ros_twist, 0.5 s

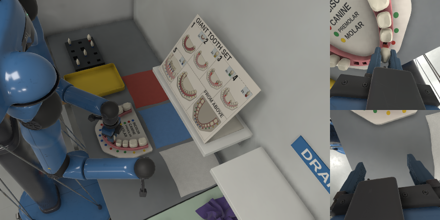R 340 -264 138, 2 36 -93, 100 -5 0, 94. L 293 -44 90, 0 0 -100, -70 -72 0, 21. Base. Camera 163 -695 1252, 30 50 -81, 92 -38 10

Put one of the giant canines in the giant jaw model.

right_twist: {linear: {x: 0.000, y: 0.000, z: 0.000}, angular: {x: 0.00, y: 0.00, z: 0.00}}
right_gripper: {position: 0.094}
left_twist: {linear: {x: 0.001, y: 0.000, z: -0.017}, angular: {x: 0.00, y: 0.00, z: 0.00}}
left_gripper: {position: 0.000}
cmd_vel: {linear: {x: 0.000, y: 0.000}, angular: {z: 0.000}}
